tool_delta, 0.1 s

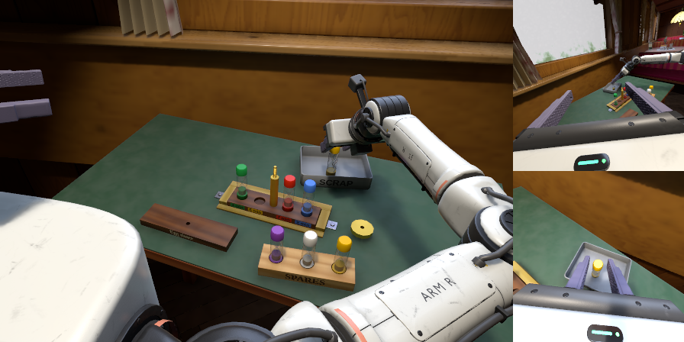R 190 471 720, -12 70 70, 99 0 17, 42. L -353 250 541, 86 13 50, 50 -2 -86, 128. Base. Camera 563, 0 60 80, 100 0 0

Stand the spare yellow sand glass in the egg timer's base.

R509500491 B500500500
